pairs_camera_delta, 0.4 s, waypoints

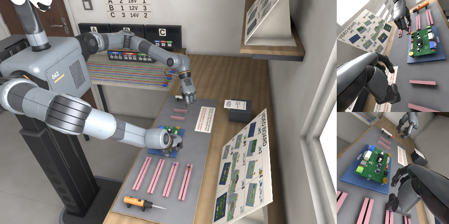R 16 181 1060, 7 76 64, 53 -57 62, 8, tips 17 29 108, 25 63 109, 6 44 75, -13 40 66. L 98 -46 1260, 6 79 61, -32 -56 76, 16, tips 17 -23 108, 26 -69 109, 6 -44 75, -13 -40 66. Base. Camera 1653, -6 -79 -61

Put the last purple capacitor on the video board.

R: position x=+9 y=+10 z=-16 rotation rx=-1.9 ry=-6.8 rz=-5.3 grip=-1 thumb thumb_x=+0 thumb_y=+0 thumb_z=+0 index index_x=+0 index_y=+0 index_z=+0 middle middle_x=+0 middle_y=+0 middle_z=+0 ring ring_x=+0 ring_y=+0 ring_z=+0 | L: position x=+0 y=+0 z=+0 rotation rx=-0.1 ry=+0.0 rz=+0.0 grip=-1 thumb thumb_x=+0 thumb_y=-1 thumb_z=+0 index index_x=+0 index_y=+0 index_z=+0 middle middle_x=+0 middle_y=+0 middle_z=-1 ring ring_x=+0 ring_y=+0 ring_z=+0 | base forward=+0 left=+0 turn_left=+0.0
